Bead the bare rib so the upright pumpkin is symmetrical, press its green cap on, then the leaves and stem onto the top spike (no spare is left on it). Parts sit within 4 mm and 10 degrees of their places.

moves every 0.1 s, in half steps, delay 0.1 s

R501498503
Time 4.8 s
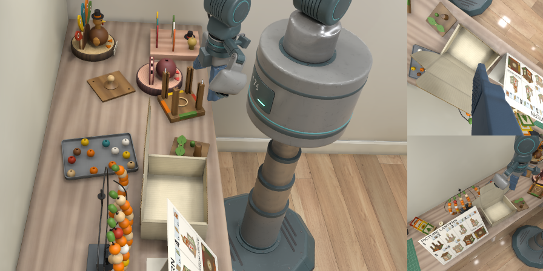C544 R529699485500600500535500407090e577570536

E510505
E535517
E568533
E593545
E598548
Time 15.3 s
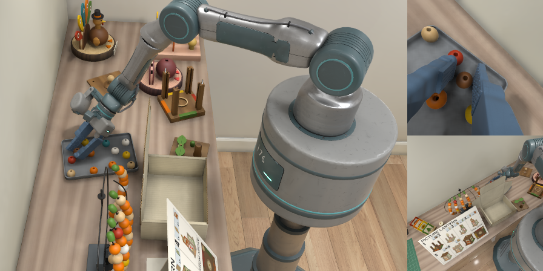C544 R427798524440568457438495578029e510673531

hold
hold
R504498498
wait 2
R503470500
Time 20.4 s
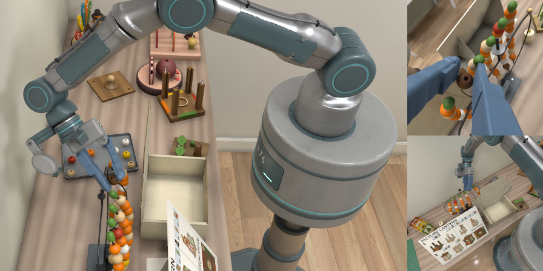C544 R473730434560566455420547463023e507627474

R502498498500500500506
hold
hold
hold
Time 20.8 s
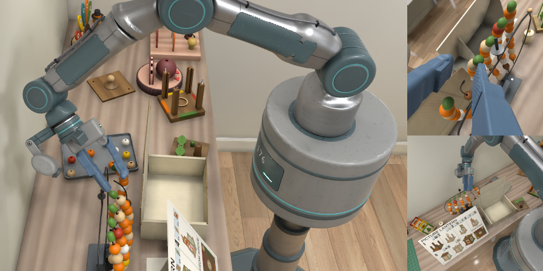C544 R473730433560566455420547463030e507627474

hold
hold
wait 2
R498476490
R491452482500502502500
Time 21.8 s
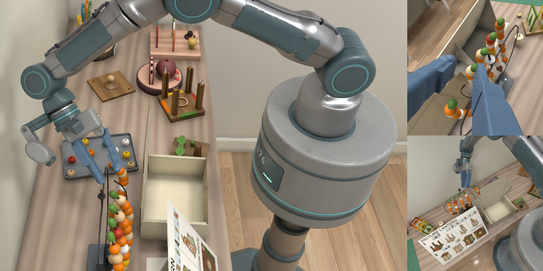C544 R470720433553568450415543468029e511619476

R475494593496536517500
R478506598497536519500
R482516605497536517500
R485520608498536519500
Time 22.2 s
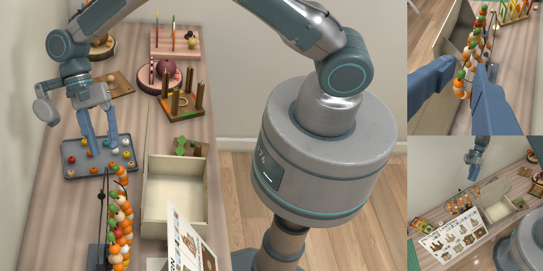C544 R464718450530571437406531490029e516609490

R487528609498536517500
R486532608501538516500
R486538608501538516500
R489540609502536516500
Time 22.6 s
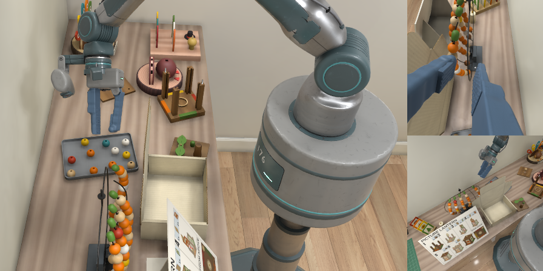C544 R460723472505572431403520514029e520606504

R490544609503536516500
R488544607502536514500
R489548607505538513500
R490552604504538511500
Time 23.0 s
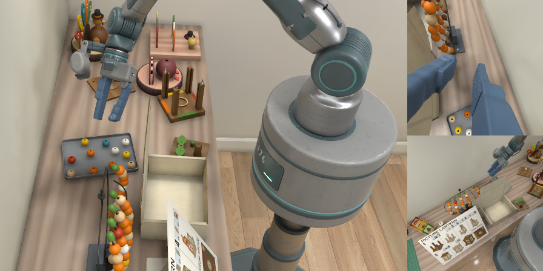C544 R457732494480571433408509538029e522609518

R493556603505538511500
R494560601505538511500
R496566598504540509500
R498572592505540509500
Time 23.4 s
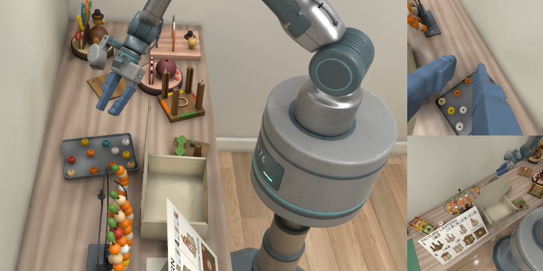C544 R454744515458570443421502561029e524616530

R502578582505540506500
R507582572506542506500
R515590562504542504500
R522596550503542502500
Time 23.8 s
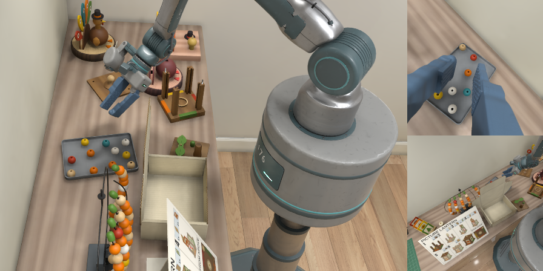C544 R454759533441569459440497580029e523627540

R529600535502540501500
R536596517502538501500
R539580502502532501500
R536560492502524501500
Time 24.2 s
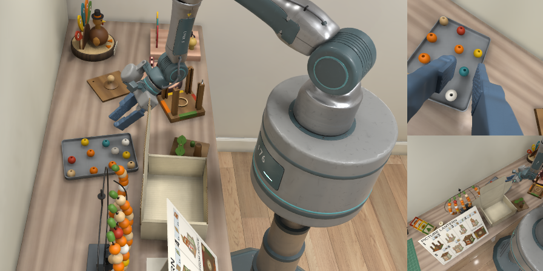C544 R459779541431569477464496593029e521643545

R523542489501514503500
R511532493
R503516497
R503504499
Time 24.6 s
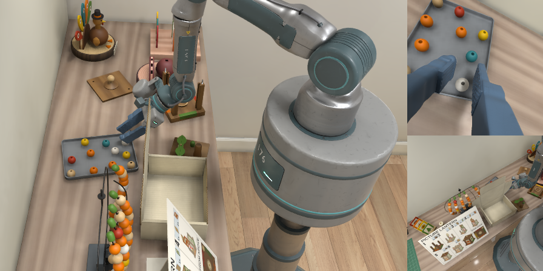C544 R464790540428568485475495597029e519652545

hold
hold
R500516500
R499534502
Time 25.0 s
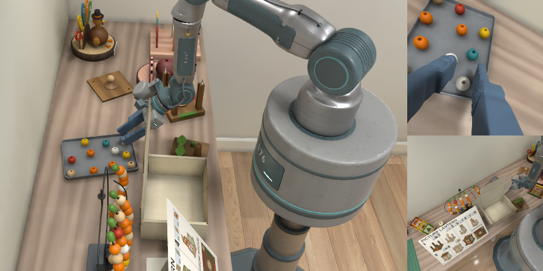C544 R464791540428568485475495597029e519653545

R502538501
R502524501
R503510497
hold
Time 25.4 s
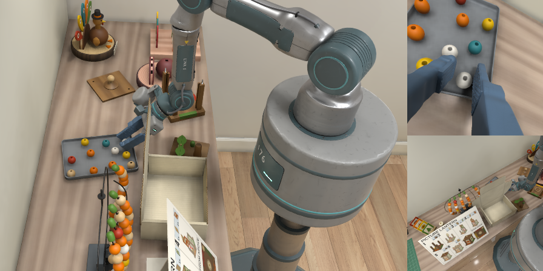C544 R463798540428568485475495597029e518659546

hold
hold
R502498501500500500471
hold
hold
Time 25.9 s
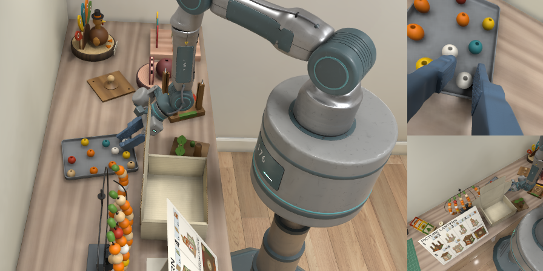C544 R463798540428568485475495597028e518660546

hold
hold
hold
R503470499
R500444500
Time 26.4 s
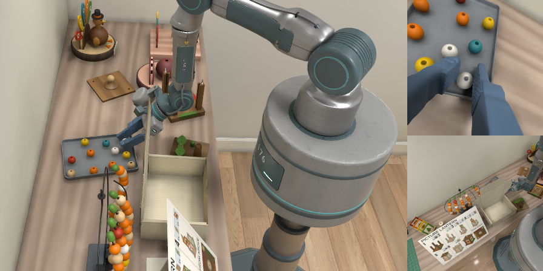C544 R464797540428568485475495597023e518659546

R487426507501496496500
R476426511502490494500
R468416515504488495500
R468402512504486499500
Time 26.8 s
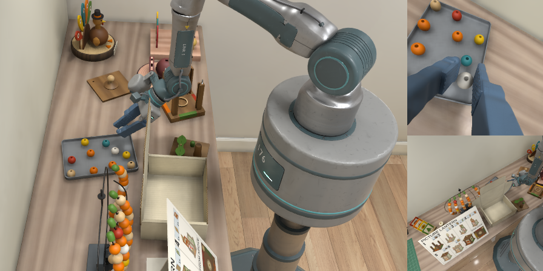C544 R460784542430570483471495596023e519648544

R473388503507486505500
R480380490507484509500
R490380473504480511500
R495382459502478510500
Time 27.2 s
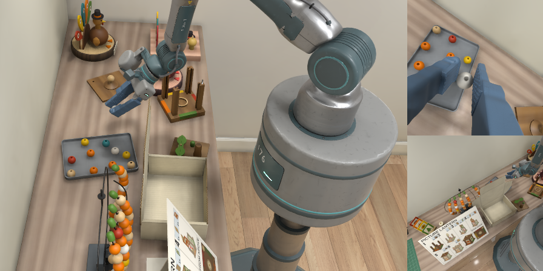C544 R455762542430569479462489592023e523630541

R500388442499474509500
R503394427497472508500
R507404415494468505500
R507410409492464503500
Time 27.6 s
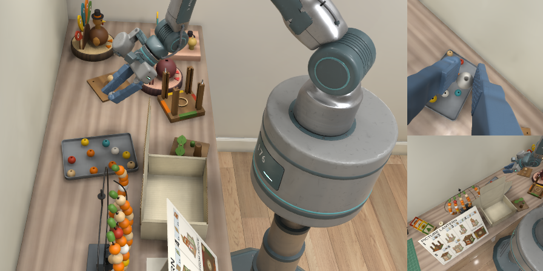C544 R455741530431565467447487584023e528612534

R507420402492460500500
R508428398489458497500
R511438396488458495500
R515448395489458493500
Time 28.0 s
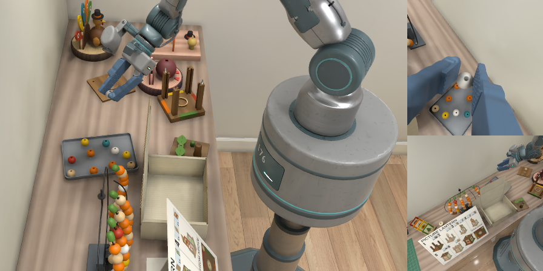C544 R456726511444563447427492568023e532602526

R519458396490458493500
R521466396492458491500
R522472399494460490500
R521474400496460488500
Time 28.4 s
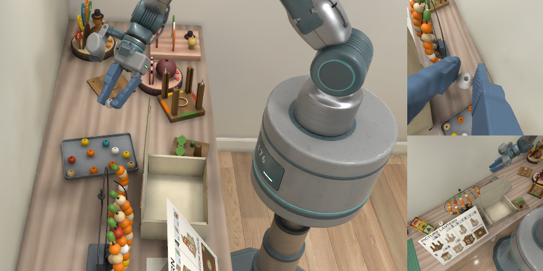C544 R460718490465563430411500545023e531598518

R523478400497460486500
R521482403500460485500
R520486406502460484500
R519486408505462483500
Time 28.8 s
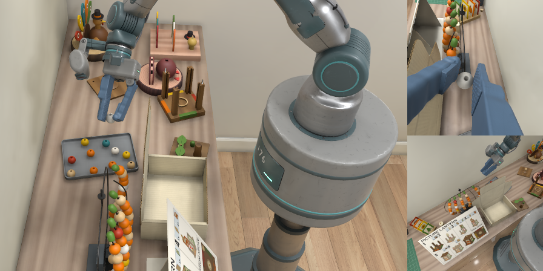C544 R464715471492565424402509519023e527598508

R518488408506462481500
R516492412507464481500
R513498416510464481500
R512502419510466481500
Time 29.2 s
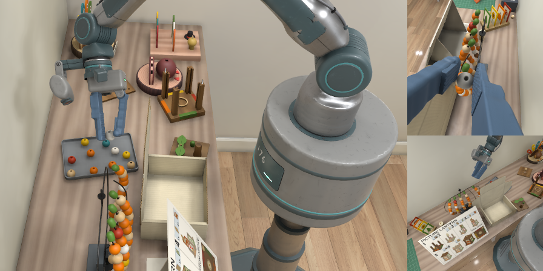C544 R467713453519568429403522494023e522601496

R513508422510466480500
R514518427511466480500
R515530435511466480500
R514538446512470482500
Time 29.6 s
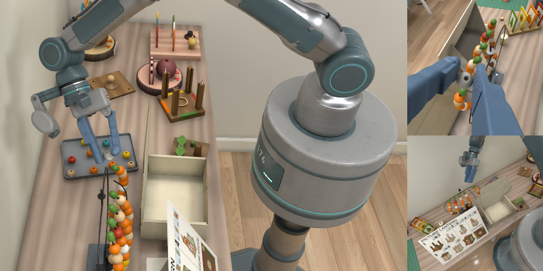C544 R469716438545568443411537474023e515611483

R511540463509476485500
R511534477505482490500
R512528491
R512520502
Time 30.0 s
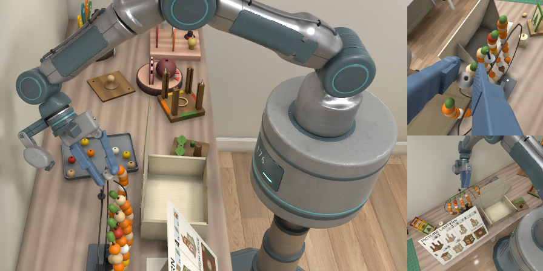C544 R470724431560566455420547463023e508624474

hold
hold
hold
hold
hold
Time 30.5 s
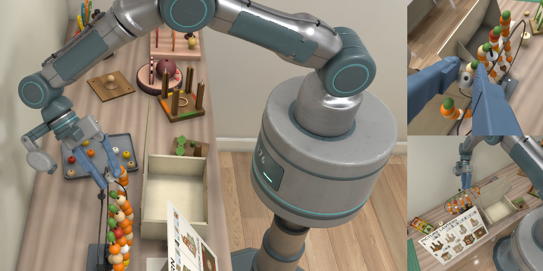C544 R471726432560566455420547463023e508626473

R506502500
R508508502
R510510504
R508510504
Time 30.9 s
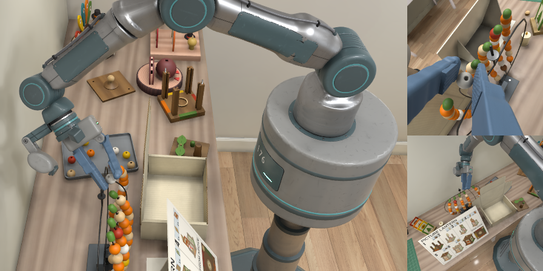C544 R472727432560566455420547462023e508626473

R510510504
R510512504
hold
hold
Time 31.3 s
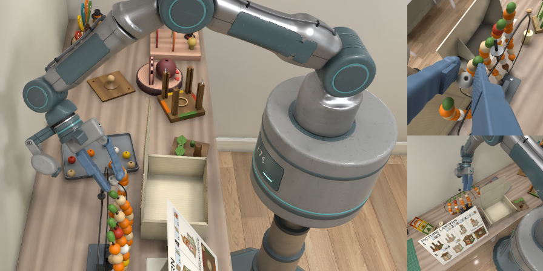C544 R473730433560566455420547462023e508626474

hold
R504498500502500500510
R504498500500500500506
R504498500500500500500
hold
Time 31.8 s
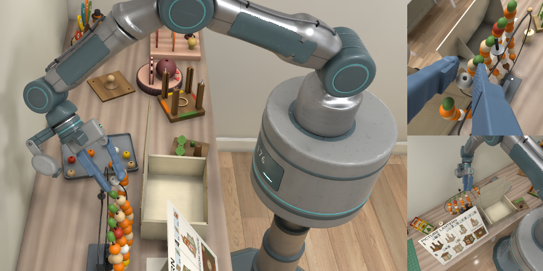C544 R473730433560566455420547463029e507627474

hold
hold
hold
hold
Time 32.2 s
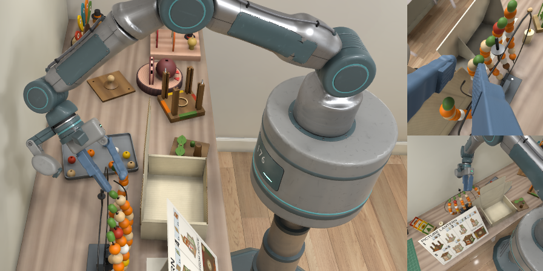C544 R473730433560566455420547463029e507627474

R496474488
R489452482500502502500
R478436505496508510500
R471442543495518518500
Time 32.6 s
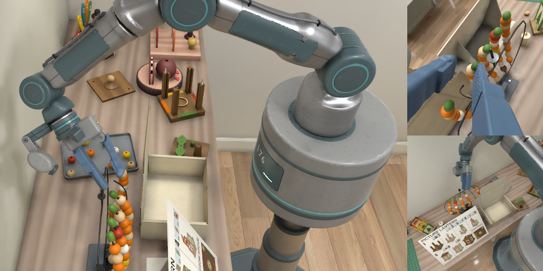C544 R472724431559567455419546463029e508625473

R464466583493524522500
R463498603493526520500
R468534605493524518500
R476556600493524516500
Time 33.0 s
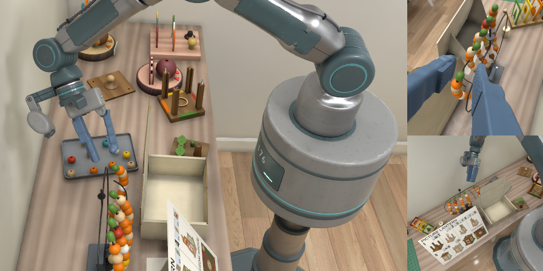C544 R464720448541571443409532475029e512615484

R483570592493522515500
R488576589495522514500
R489580586498520516500
R492584584498520514500
